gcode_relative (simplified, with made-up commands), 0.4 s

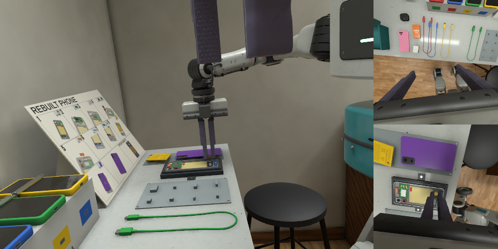R 326 -434 43, 0 0 -100, -97 23 0, 11. L 422 126 326, 0 0 -100, 0 -100 0, 128. Camera 494 344 313, -14 -97 -21, -98 16 -11

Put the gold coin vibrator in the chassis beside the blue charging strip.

T1 G91 G1 X0.0 Y-0.1 Z-8.9 A0.0 B0.0 C0.0 S9.3
